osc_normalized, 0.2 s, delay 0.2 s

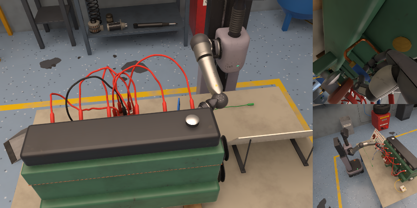R 588 -399 203, -28 -94 -20, 96 -26 -11, 2, tips 16 28 90, 16 47 92, 6 38 53, -8 37 47. Base. Camera 1333 -521 1102, -69 4 -72, 10 99 -4

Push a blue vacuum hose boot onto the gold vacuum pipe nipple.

[0.000, 0.000, 0.000, 0.000, 0.000, 0.000, 0.89, -0.004, -0.041, 0.009, -0.005, 0.038, 0.013, 0.000, 0.000, 0.000, 0.000, 0.000, 0.000, 0.000, 0.000, 0.000]
